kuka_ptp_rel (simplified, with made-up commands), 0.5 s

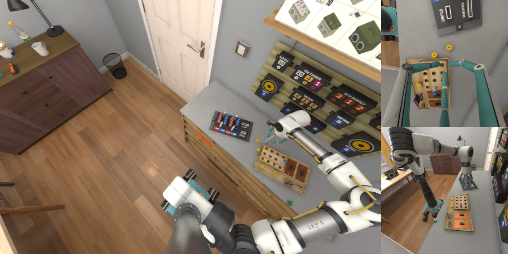R joints 114 33 -122 101 104 -69 84, 606 -158 124, 1 -2 -100, 92 -40 1, 27, tips 0 -20 199, 17 10 199, -17 10 199. Torso joints 363. Base. Camera 51 31 1045, 31 26 -92, 63 -77 0

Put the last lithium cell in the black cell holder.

PTP_REL {A1 0.19, A2 13.40, A3 -1.51, A4 2.32, A5 -3.56, A6 -1.58, A7 -16.57}
